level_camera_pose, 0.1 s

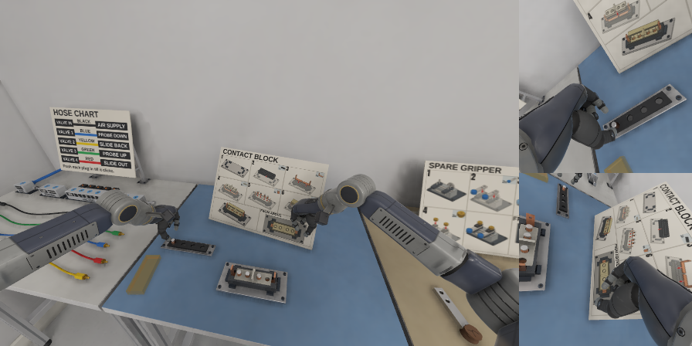R 135 478 439, 0 100 0, -73 0 69, 8, tips 15 30 125, 15 63 126, 7 44 74, -10 40 66, -21 39 59. L -296 512 460, 1 100 0, -18 0 -98, 17, tips 15 -24 124, 15 -70 125, 6 -43 74, -10 -40 66, -21 -39 60. Base. Camera 581, 0 52 86, 100 0 0
R534619360500600500427500569008t500500500i500500500m500500500r500500500l500500500 L426628365501600500482500402017t500500500i500500500m500500500r500500500l500500500 B500500500

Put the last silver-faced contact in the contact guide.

R534620360500600500427500569008r500500499 L424632366500600500482500402017t500501501m500499500r500500499l499500499
